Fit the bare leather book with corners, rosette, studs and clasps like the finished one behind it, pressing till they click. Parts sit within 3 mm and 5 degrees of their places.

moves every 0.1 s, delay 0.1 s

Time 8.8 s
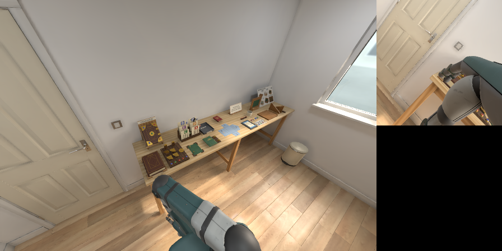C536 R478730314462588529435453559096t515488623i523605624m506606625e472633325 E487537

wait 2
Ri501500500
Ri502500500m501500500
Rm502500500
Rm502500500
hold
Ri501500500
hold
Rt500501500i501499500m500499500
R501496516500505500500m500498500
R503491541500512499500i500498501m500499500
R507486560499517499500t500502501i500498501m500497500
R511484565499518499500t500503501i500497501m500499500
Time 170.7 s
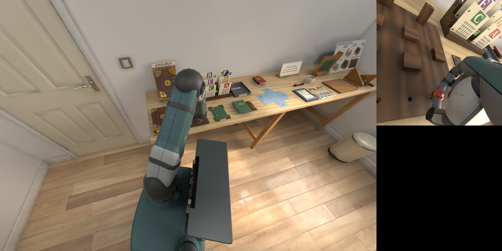C551 R524681414500600500537500593006t518531606i518561608m506544564e500553342 E418552

R487458497500497500500
R471470493500495500500
R456488489499492500500
R447498488499490500500
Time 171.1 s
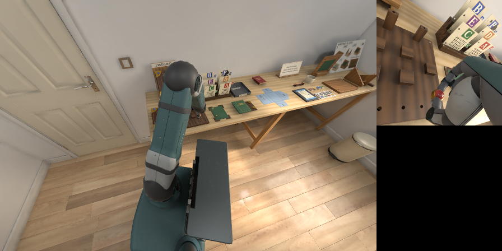C551 R518666412500600500533500594006t518531606i518561608m506545563e494543333 E418552

R446500488500489500500
R446500487500489500500
R445500487500489500500
R444501488500488501500
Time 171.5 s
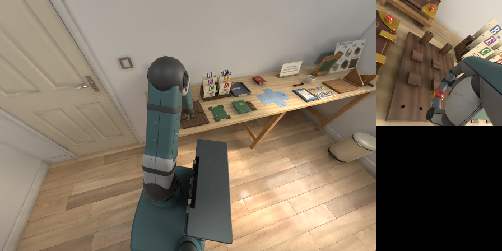C551 R498665407501600500519500598006t518531606i518561608m506545563e486539329 E418552

R446502488499488501500
R455506490499490501500
R466510493500493501500
R480509496500496501500
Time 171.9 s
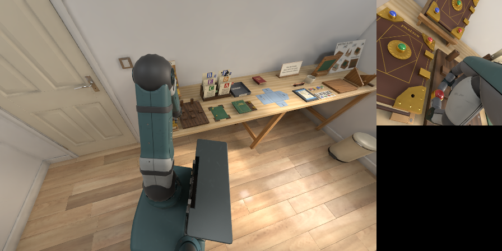C551 R478666402501600499503500600006t518531606i518561608m506545563e478538328 E418552

R491504499500498500500
hold
R499500500
R499501500t501511494i503487492
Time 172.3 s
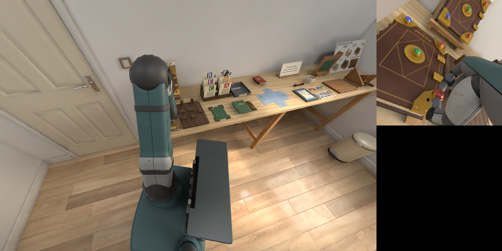C551 R472668401501600500499500600006t518531606i518561608m506545563e476539329 E418552

R500504500501501501500t502517491i504481488
R500507500503502502500t502519489i505480486
R500507500t502521489i504478486
R500505500t502521488
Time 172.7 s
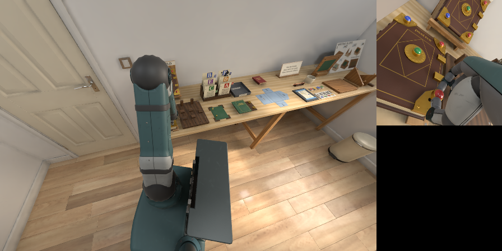C551 R472670401499600501500499600006t518531607i518561608m506545563e476540330 E418552

R500504500
R500504500
R500504500
R500504500
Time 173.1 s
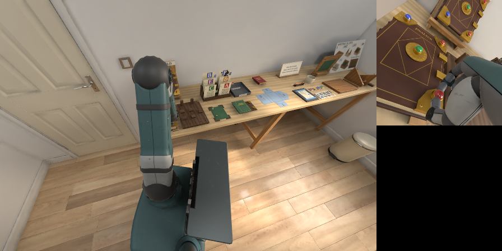C551 R472672401499600502501498600006t518531607i518560609m506545563e476541332 E418552

R500504500
R500505500
R500503500
hold
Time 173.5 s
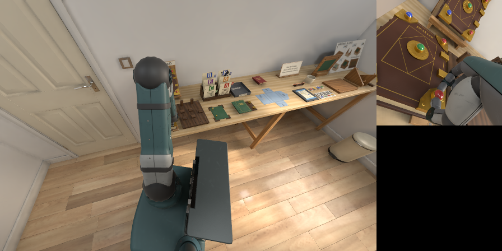C551 R472674401499600502501498600006t518531607i518560609m506545563e476542333 E418552

hold
hold
R500503500t503524485i506476482
R500506500t503525484i506475481
R500509500
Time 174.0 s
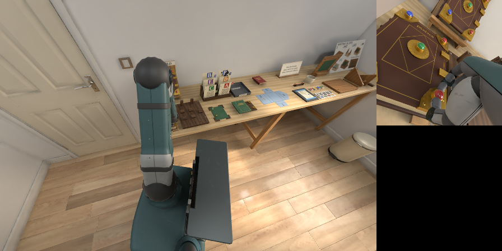C551 R472674401499600503501497600006t518531607i518561609m506545563e476542334 E418552

R500512500
R500514500i506475482
R500516500499500500500
R499516500
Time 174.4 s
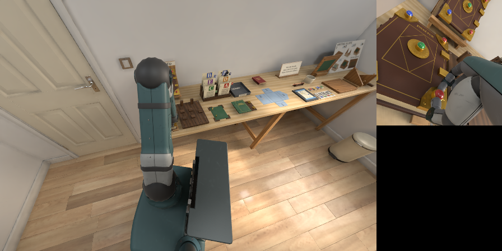C551 R472675402499600503501497600006t518531606i518561608m506545563e476543336 E418552

hold
hold
R500508501t501514494i503486493
R500502501t500500501i500499500
R500500501t500498500i500502500
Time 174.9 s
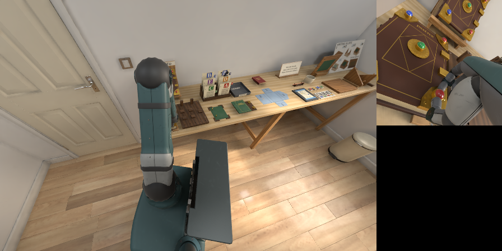C551 R472675402499600504501496600006t518532606i518561608m506545563e476543336 E418552

Rt500495500i499504500
R500499500t500492501i499508500m500499503
Rt499492501i499507499m500500506
Rt499497500i499504499m500500506
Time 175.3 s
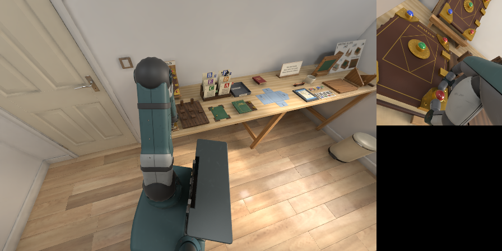C551 R472674401499600502501498600013t518527606i518565608m506545563e476542334 E418552

Rt500501499m500500506
R500498500t500502499m500499505
R500482500m500499505
R498465500t500498500i500502500
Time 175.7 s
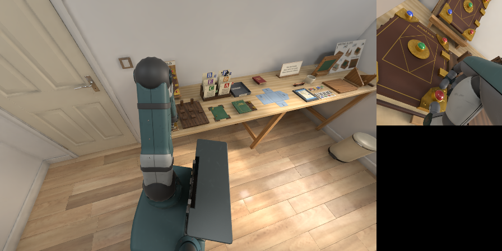C551 R472674401499600502501498600017t517524606i517569607m506544571e476542334 E418552

R495457499500499500500
R491457499500497500500t499495500i499505500
R488458500500496499500
R487458500500496499500t499496500i499505500
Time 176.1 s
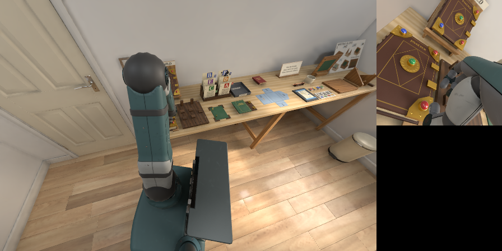C551 R470658401499600503499497600020t517522606i517572607m506543574e476534321 E418552

R487459500501496500500t500496500
R487462500501497500500
R491476500500498500500i500501500
hold
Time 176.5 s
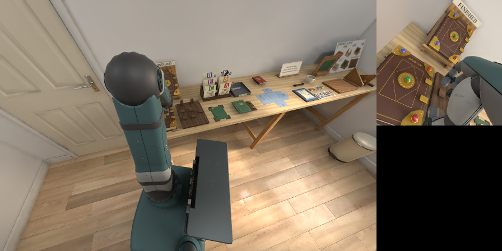C551 R465641401500600504494496600027t516518606i516576607m506543574e475529307 E418552

hold
hold
R500500500
hold
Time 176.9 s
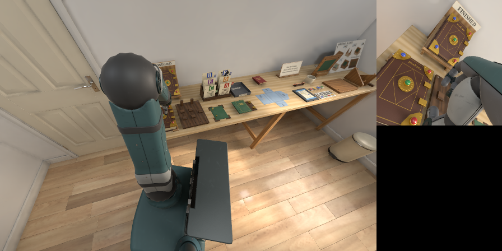C551 R464639401500600503493497600028t517517607i516577607m506543574e475528305 E418552

R500500500
hold
hold
hold
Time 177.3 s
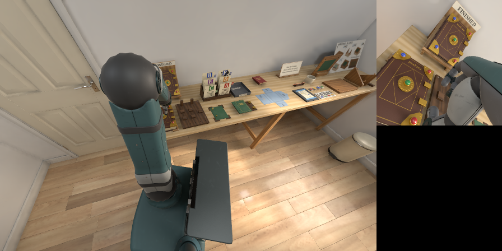C551 R464639401500600503493497600028t517517607i516577607m506543574e475528305 E418552

hold
hold
hold
hold
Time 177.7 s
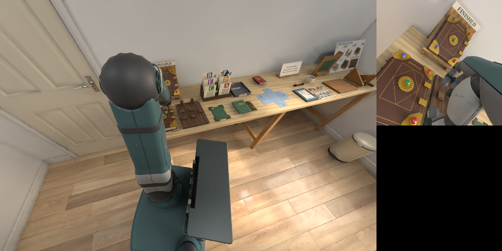C551 R464639401500600503493497600028t517517607i516577607m506543574e475528305 E418552

done
